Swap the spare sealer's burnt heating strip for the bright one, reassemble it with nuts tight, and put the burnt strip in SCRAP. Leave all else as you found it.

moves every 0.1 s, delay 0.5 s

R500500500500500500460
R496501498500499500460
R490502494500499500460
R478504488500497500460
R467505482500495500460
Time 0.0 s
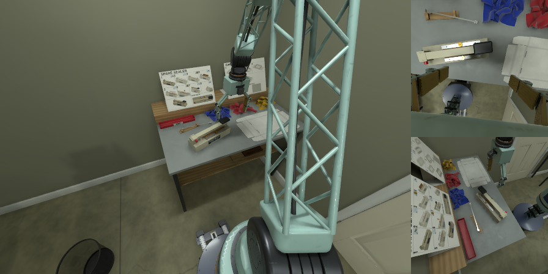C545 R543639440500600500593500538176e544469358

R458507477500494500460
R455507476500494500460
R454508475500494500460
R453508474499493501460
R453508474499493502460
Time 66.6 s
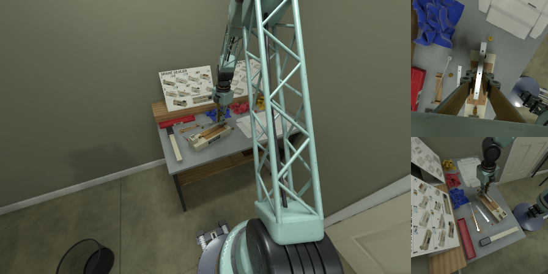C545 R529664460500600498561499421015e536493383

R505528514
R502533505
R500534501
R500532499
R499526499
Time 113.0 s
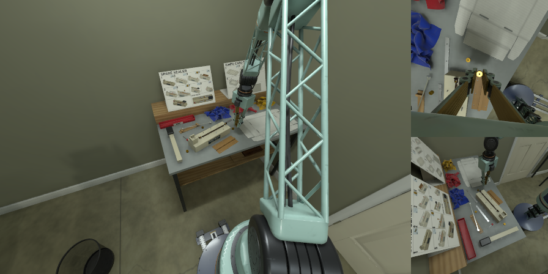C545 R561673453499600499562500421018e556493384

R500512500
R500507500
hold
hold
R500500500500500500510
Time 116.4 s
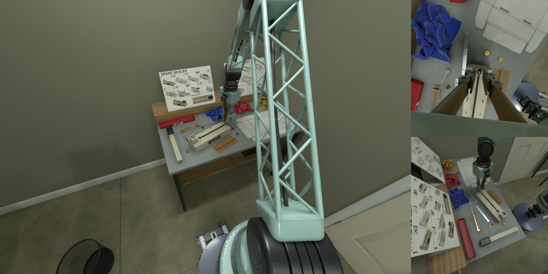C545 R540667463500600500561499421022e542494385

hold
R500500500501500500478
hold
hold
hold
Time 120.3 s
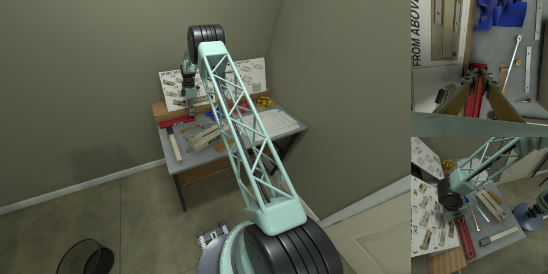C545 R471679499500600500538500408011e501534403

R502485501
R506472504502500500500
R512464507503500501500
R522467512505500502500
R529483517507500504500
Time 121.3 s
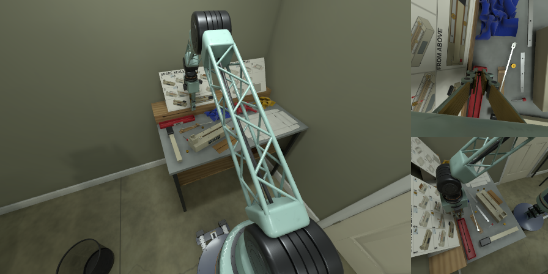C545 R478665503498600507538507408011e509522399

R499517499
R500507500501500500500
hold
R500500500
hold
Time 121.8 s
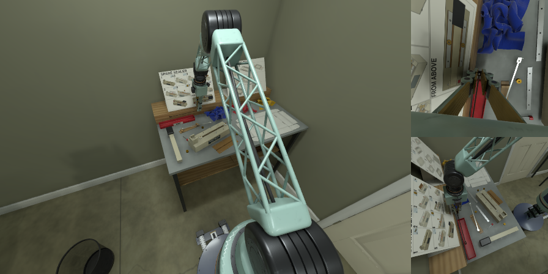C545 R486676508494599513538514409011e513527402

hold
hold
R500495500
R500487500
R500476500
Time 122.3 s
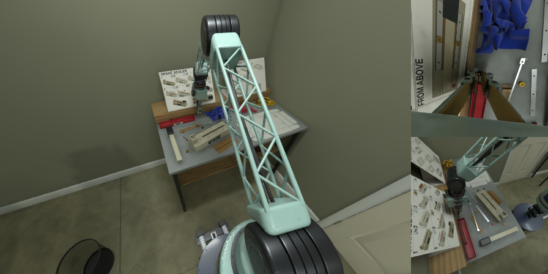C545 R486679508494599514538515409011e513527402

R502468502
R507466507
R513469515499501500500
R521481523499502500500
R526494529
R524510527501501500500
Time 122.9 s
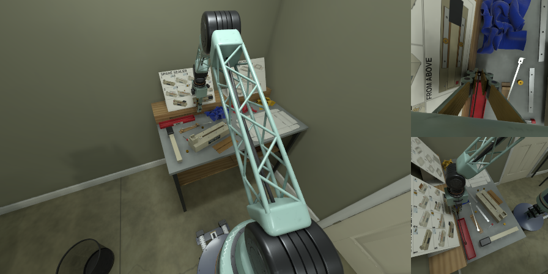C545 R486672508494599515538516409011e514522400

R518520521
R511527512502501500500
R505529505
R502531505
R501532505
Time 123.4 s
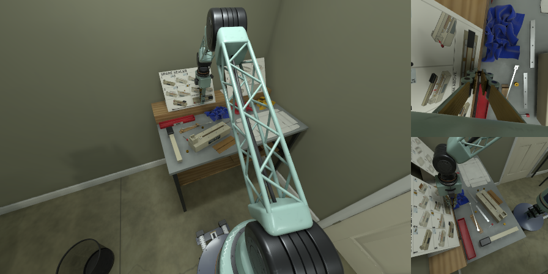C545 R496661519494599513536514408011e520527404

R500531505
hold
hold
R500514502
R501499499
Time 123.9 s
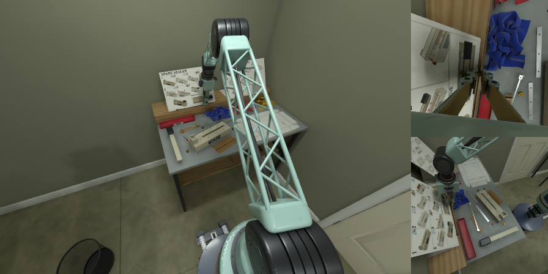C545 R500667523493598517536518408011e522530407

R502490495
R503485491
R505487485
R506493483
R505497488
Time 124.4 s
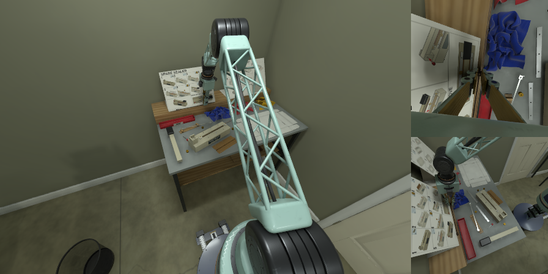C545 R500667521494599515536517408011e522529405

hold
hold
hold
hold
R493500497
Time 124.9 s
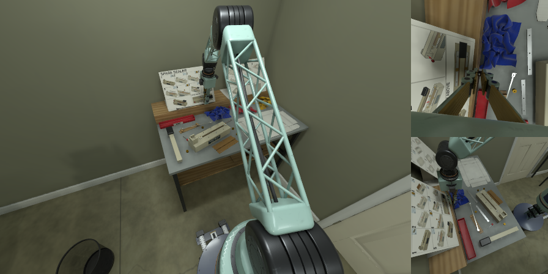C545 R502661515494599516535517408011e523519400

R485500493498500499500
R472499487496500498500
R462501482494499497500
R457505478494499497500
R456510478493499497500
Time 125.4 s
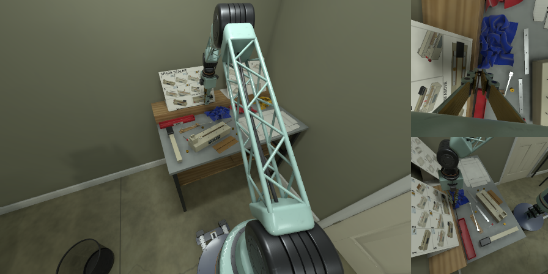C545 R502661515494599514535515408011e523520401

R460518481494499498500
R466527484494499498500
R476534488
R484532493498500500500
R493524496499500501500
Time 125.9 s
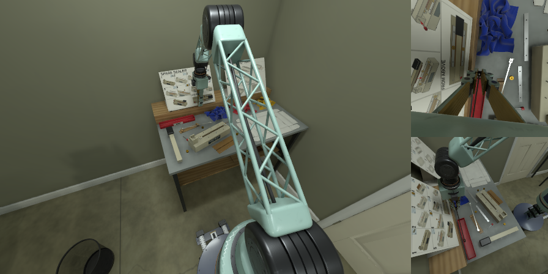C545 R485662506498600507537507407011e509523399

R498515498
R501507499
hold
hold
hold
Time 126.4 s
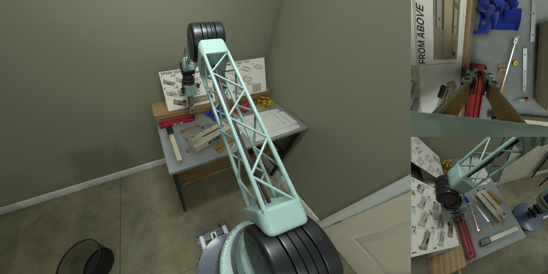C545 R470677499502600499537498407011e500534402

R499502500
R499505500
R499509500
R500511500501500500500
R500512500
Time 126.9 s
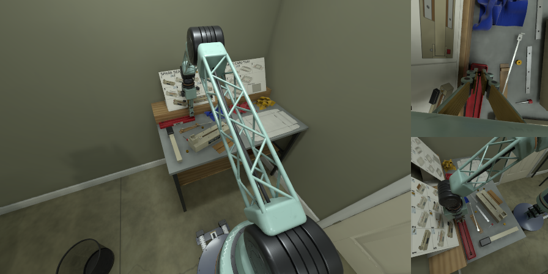C545 R470680499501600499538499407011e500535403

R500511500
R500509500
R500506500501500499500
hold
hold
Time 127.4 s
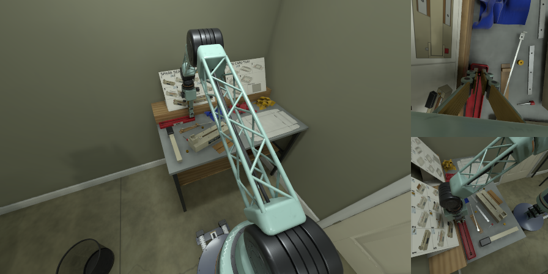C545 R470684499501600499538499407011e500537404

hold
R499500500499500500510
R500500500499500500504
R500501500
hold
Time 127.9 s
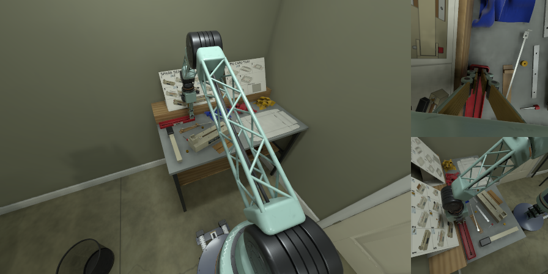C545 R470687499502600501538500407011e499538404

hold
hold
hold
hold
hold
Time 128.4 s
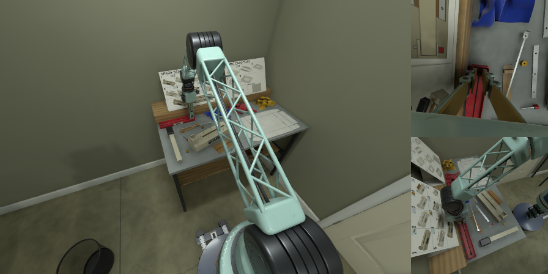C545 R470687499502600500538499407016e499539404

R500497500
R500493500
R500487500
R500483500
R501479500
R503477499500500500511
R513478496
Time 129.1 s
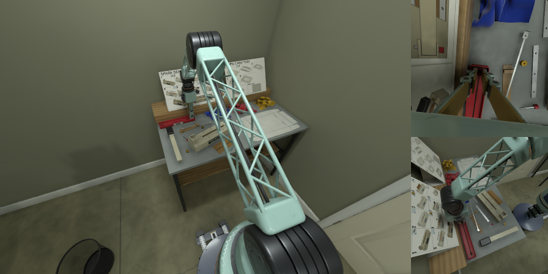C545 R470686499502600500538499407015e499538404

R524483492
R537492487499501501500
R545501484499502501500
R550509482499502500500
R549512482499502500500
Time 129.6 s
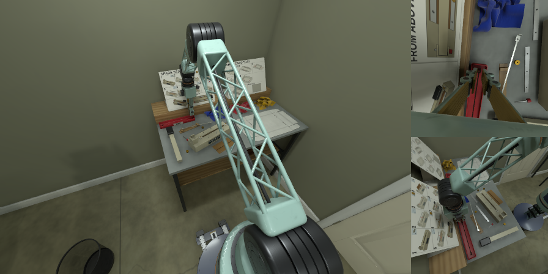C545 R472675498502600501538500407025e501530401

R548513483499502500500
R544512484498502500500
R533508488
R521505493499501499500
R510502496
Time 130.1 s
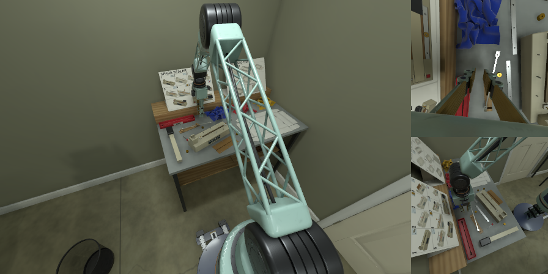C545 R496676490500600501535501406026e515519398

hold
R500500500
hold
R500501500
R500503500
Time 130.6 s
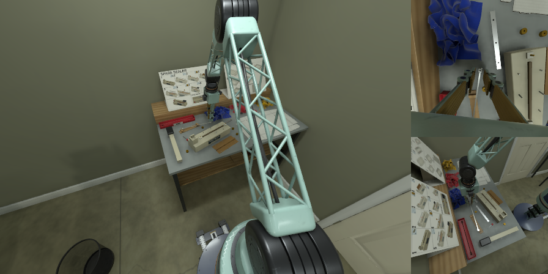C545 R511680484499600500533500406026e525516398

R500506500
R500511500
R500513500
R500512500
R500508500
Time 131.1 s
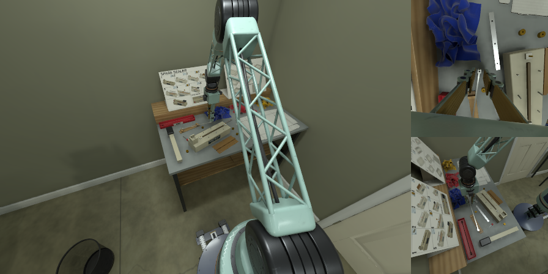C545 R511681484500600500533499406026e524516399

hold
hold
R500500500500500500481
hold
hold
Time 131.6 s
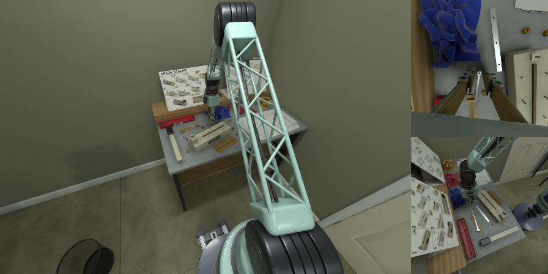C545 R511686484500600499533499406026e524520401

hold
hold
hold
hold
R500500500500500500504
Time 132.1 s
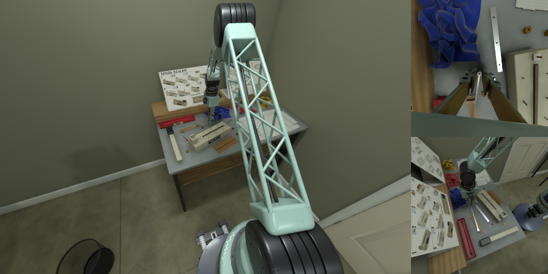C545 R511687484500600499533499406011e524520401

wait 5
R500497500
R500493500
R500484500
R500476499
R502468498
R505466496500498500500
R514469489499495500500
R522472482499493500500
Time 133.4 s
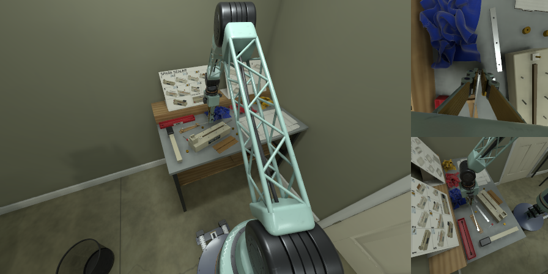C545 R511684484500600500533499406011e524518400

R530476477499491500500
R534481473499489500500
R535488472498488500500
R533495472498489500500
R529506477498491499500
